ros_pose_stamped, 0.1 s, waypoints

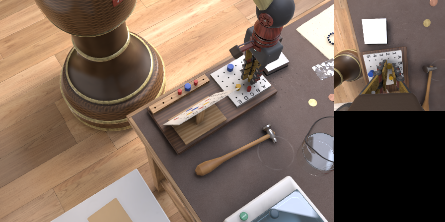R 706 51 64, -1 -1 -100, 95 -32 0, 13. Camera 934 -499 970, -33 30 -90, 73 69 -3
pose: {position: {x: 0.7055, y: 0.0511, z: 0.0638}, orientation: {x: 0.812, y: 0.584, z: -0.006, w: 0.001}}
gripper: {position: 0.0130}

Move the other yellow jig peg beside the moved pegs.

pose: {position: {x: 0.7062, y: 0.0517, z: 0.0564}, orientation: {x: 0.812, y: 0.584, z: -0.005, w: 0.001}}
gripper: {position: 0.0091}
